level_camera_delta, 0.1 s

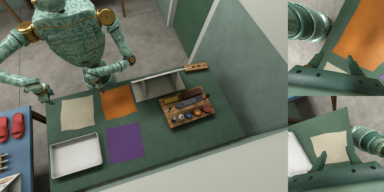R -614 993 402, -1 100 1, -23 -1 97, 61. L -337 1118 543, 0 100 1, 54 1 -84, 73. Base. Camera 2000, 0 92 39, 100 0 0

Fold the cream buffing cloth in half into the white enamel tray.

R499534486499501499498 L479499458500512500496 B500500500
